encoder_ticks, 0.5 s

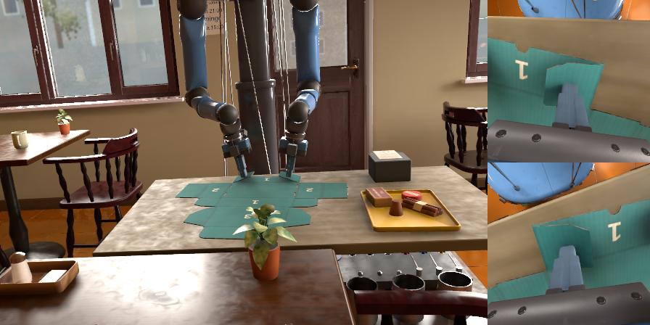R joints -28 -13 103 9 -84 36, 324 -45 30, 3 19 -98, 14 97 19, 0. L joints -11 -12 102 11 -90 3, 347 121 30, -3 -18 -98, 14 97 -19, 0. Torso joints 743. Base. Camera 1863 86 484, -96 -8 -26, -6 100 -7
1724,1897,3225,2147,1095,2460,0,1921,1912,3212,2169,1025,2082,0,743,0,0,2048

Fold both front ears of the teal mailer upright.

1729,1893,3265,2132,1045,2461,1,1928,1905,3254,2148,993,2081,0,743,0,0,2048
